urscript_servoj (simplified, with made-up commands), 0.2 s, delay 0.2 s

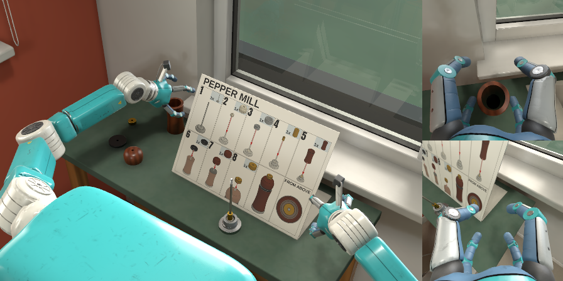R joints 45 62 -38 129 -129 62 -8, 488 -182 162, 63 43 -64, 3 -84 -54, 66, tips 0 -40 123, 40 0 123, 0 39 123, -39 0 123. L joints 50 54 -35 69 -118 42 -39, 710 405 120, 80 -16 -58, 26 -78 57, 97, tips 0 55 123, 55 0 123, 0 -55 123, -56 0 123. Torso joints 438. Camera -353 -406 1121, 63 41 -66, 54 -84 0
right: servoj([0.7829, 1.0853, -0.6678, 2.2469, -2.2433, 1.0816, -0.1399])
right: rq_move(122)
right: set_thumb([0.000, -0.040, 0.123])
right: set_index([0.040, 0.000, 0.123])
right: set_middle([0.000, 0.039, 0.123])
right: set_ring([-0.039, 0.000, 0.123])
left: servoj([0.8808, 0.9403, -0.6146, 1.2033, -2.0678, 0.7257, -0.6803])
left: rq_move(59)
left: set_thumb([0.000, 0.055, 0.123])
left: set_index([0.055, 0.000, 0.123])
left: set_middle([0.000, -0.055, 0.123])
left: set_ring([-0.056, 0.000, 0.123])
set_torso([0.438])

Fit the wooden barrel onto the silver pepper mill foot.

right: set_ring([-0.040, 0.000, 0.123])
left: servoj([0.8807, 0.9407, -0.6145, 1.2041, -2.0678, 0.7266, -0.6795])
left: rq_move(108)
left: set_thumb([0.000, 0.043, 0.123])
left: set_index([0.042, 0.000, 0.123])
left: set_middle([0.000, -0.043, 0.123])
left: set_ring([-0.045, 0.000, 0.123])
